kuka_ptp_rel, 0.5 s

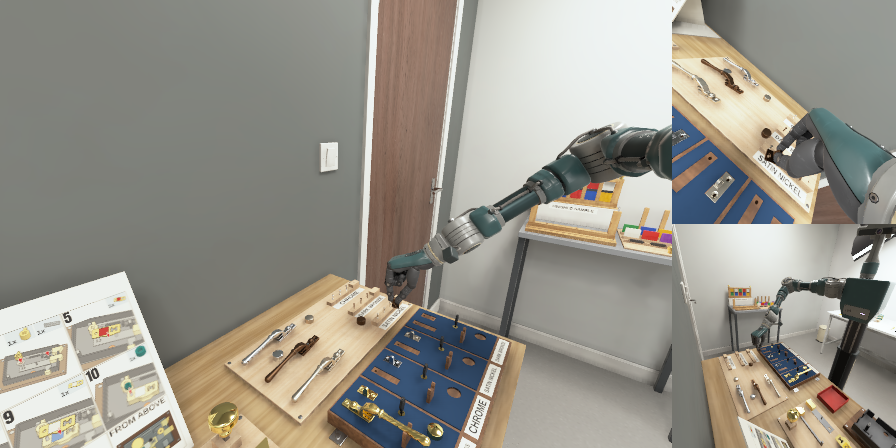R joints 75 82 -113 105 23 -12 71, 489 -348 82, 16 14 -98, 98 12 18, 0, tips 15 37 124, 16 53 126, 6 44 65, -10 42 58, -22 41 52. Torso joints 836. Base. Camera 302 313 484, 45 -84 -30, -88 -48 1

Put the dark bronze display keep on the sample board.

PTP_REL {A1 25.11, A2 -1.18, A3 -28.79, A4 -3.14, A5 16.96, A6 11.66, A7 -19.26}
